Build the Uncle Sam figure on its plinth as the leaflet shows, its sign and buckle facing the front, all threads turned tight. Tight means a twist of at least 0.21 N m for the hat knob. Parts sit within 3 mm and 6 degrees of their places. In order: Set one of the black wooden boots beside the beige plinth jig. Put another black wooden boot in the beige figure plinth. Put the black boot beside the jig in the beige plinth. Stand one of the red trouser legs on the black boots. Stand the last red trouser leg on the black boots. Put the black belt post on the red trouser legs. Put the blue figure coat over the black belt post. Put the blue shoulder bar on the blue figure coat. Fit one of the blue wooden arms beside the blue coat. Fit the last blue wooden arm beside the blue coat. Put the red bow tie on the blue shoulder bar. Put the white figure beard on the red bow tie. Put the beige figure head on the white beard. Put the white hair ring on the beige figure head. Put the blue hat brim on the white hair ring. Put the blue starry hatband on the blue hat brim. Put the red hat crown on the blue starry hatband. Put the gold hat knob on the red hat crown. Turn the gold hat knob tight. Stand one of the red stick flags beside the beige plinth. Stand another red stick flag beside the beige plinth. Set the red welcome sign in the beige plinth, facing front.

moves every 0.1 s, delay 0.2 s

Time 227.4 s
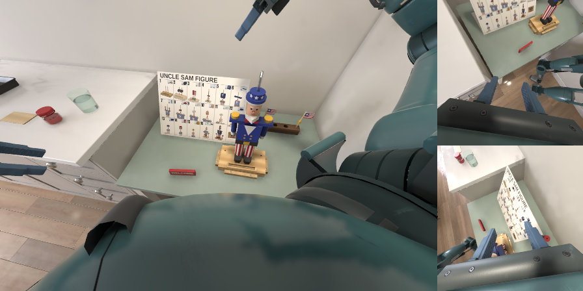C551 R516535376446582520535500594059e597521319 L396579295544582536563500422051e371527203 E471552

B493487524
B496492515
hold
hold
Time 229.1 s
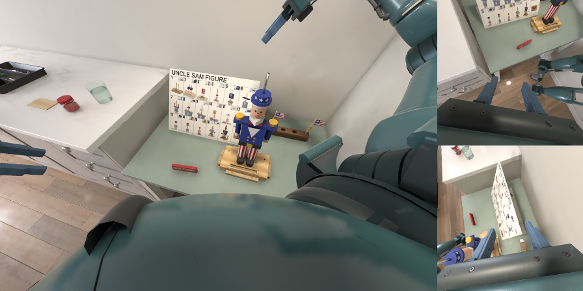C551 R539543393447582520536500593062e600526319 L396579295544582536563500422051e373527200 E471552

R522550514497508494500e502506499
R520551512497508494500
R518552510497508495500
R516554509497508495500
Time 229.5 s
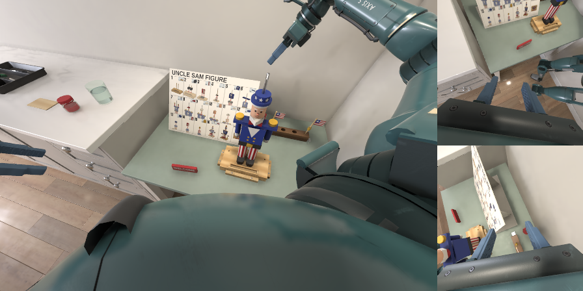C551 R550563400456587522546500589062e602530319 L396579295544582536563500422051e373527200 E471552

R514554509497508495500
R512554508497507495500
R511555506497507495500
R510555505498507496500
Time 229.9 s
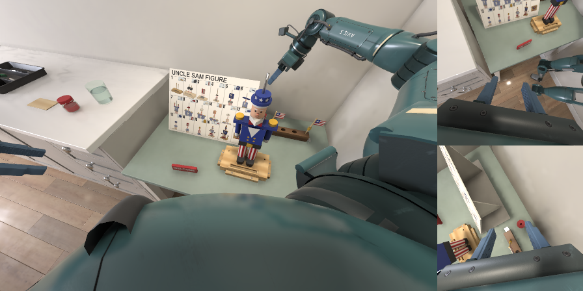C551 R557585404465591523556501583062e601534320 L396579295544582536563500422051e373527200 E471552

R509555505498507496500e488511511
R507555505497506496500e483513512
R505552504498505497500e482516514
R503548503498504497500e481516512
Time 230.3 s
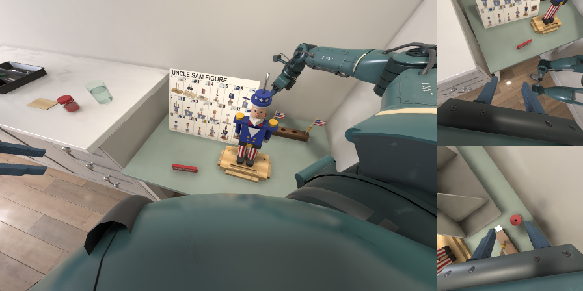C551 R561608407473594522564500577062e597539324 L396579295544582536563500422051e373527200 E471552

R501535503
R499523503
R499511502
hold
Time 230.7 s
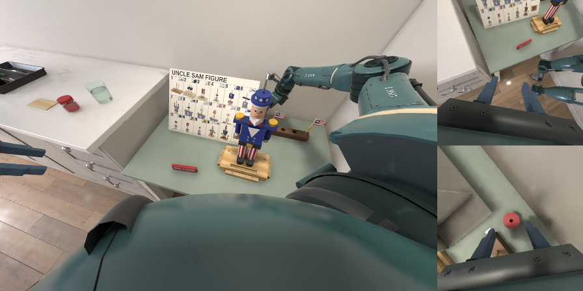C551 R563628408478595520568500573062e589545329 L396579295544582536563500422051e373527200 E471552

R500500500
hold
R500501500
R499508502
R497516504
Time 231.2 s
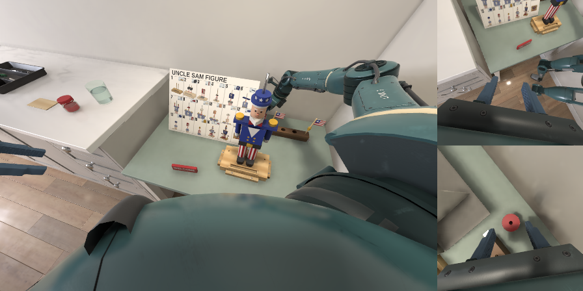C551 R562631409478595521568500573062e587547330 L396579295544582536563500422051e373527200 E471552

R496520505
R496519504
R497516503
R498512502
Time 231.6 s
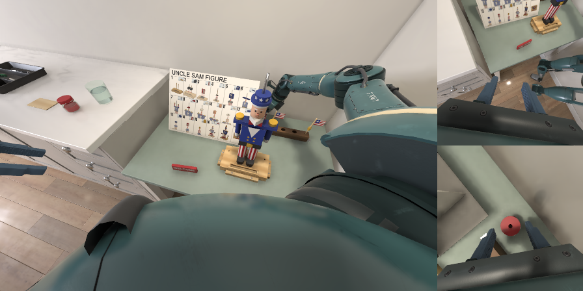C551 R561636410478595520568500573062e583551331 L396579295544582536563500422051e373527200 E471552

R499508501
R499505501
R499503501
hold
